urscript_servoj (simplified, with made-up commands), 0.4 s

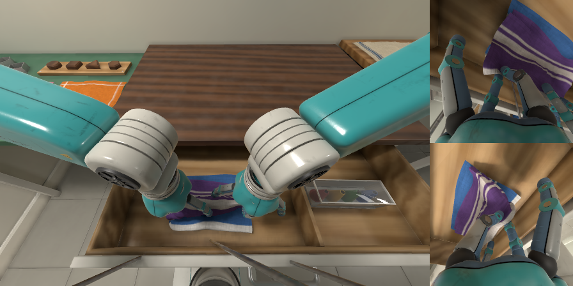R joints 59 23 -104 110 51 -68 -54, 217 -74 811, -5 2 -100, -96 27 5, 0, tips 0 -3 125, 75 0 122, 0 9 127, -75 0 122. L joints 52 25 -98 110 -131 75 89, 217 84 809, -6 1 -100, 96 -26 -6, 0, tips 0 8 125, 75 0 122, 0 -4 127, -75 0 122. Torso joints 575. Base. Head -1 56. Camera 147 -1 1157, 56 -1 -83, -1 -100 0
right: servoj([1.0243, 0.3981, -1.8205, 1.9218, 0.8912, -1.1888, -0.9469])
right: rq_move(255)
right: set_thumb([0.000, -0.003, 0.125])
right: set_index([0.075, 0.000, 0.122])
right: set_middle([0.000, 0.009, 0.127])
right: set_ring([-0.075, 0.000, 0.122])
left: servoj([0.9055, 0.4349, -1.7096, 1.9194, -2.2795, 1.3059, 1.5490])
left: rq_move(255)
left: set_thumb([0.000, 0.008, 0.125])
left: set_index([0.075, 0.000, 0.122])
left: set_middle([0.000, -0.004, 0.127])
left: set_ring([-0.075, 0.000, 0.122])
set_torso([0.575])
set_base([0.000, 0.000, 0.0000])
set_head([-0.0114, 0.9736])

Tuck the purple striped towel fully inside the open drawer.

right: servoj([1.0665, 0.4113, -1.8023, 2.0121, 0.8762, -1.2621, -0.8819])
right: set_thumb([0.000, 0.029, 0.096])
right: set_index([0.076, 0.000, 0.121])
right: set_middle([0.000, -0.037, 0.079])
left: servoj([0.9332, 0.4627, -1.6902, 2.0172, -2.3099, 1.3567, 1.6028])
left: set_thumb([0.000, -0.027, 0.096])
left: set_index([0.076, 0.000, 0.122])
left: set_middle([0.000, 0.045, 0.078])
set_base([0.000, 0.000, -0.0001])
